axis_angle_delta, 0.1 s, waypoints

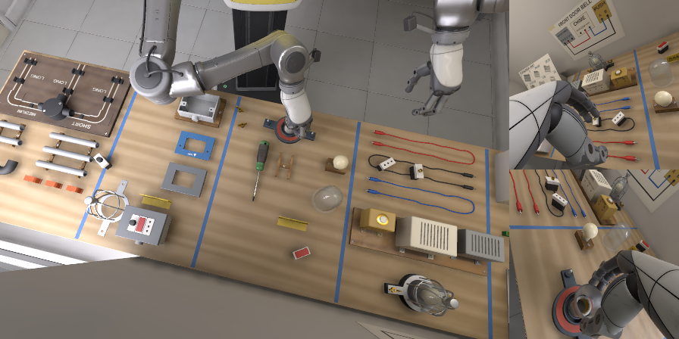R 495 92 935, -17 -7 -98, 90 40 -18, 53, tips 13 15 134, 26 84 135, 7 84 136, -11 47 60. L 511 380 1082, 1 0 -100, -97 -26 -1, 49, tips 13 -18 134, 25 -83 135, 6 -83 136, -11 -43 71. Base. Camera 865 -52 1675, -27 2 -96, 2 100 2

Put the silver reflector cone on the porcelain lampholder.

right position: 0.2 -0.1 -0.9; rotation: 0.33 0.77 -0.55 0.9; gripper: 3.8; thumb: 0.1 1.5 -0.2; index: -0.1 -0.8 -0.1; middle: 0.0 -0.7 -0.2; ring: 0.0 0.0 0.0
left position: 0.0 0.0 0.0; rotation: -0.25 0.23 0.94 0.6; gripper: 4.9; thumb: 0.0 0.0 0.0; index: 0.0 0.0 0.0; middle: 0.0 0.0 0.0; ring: 0.0 -0.1 0.0
base: 0.0 -0.1 0.0
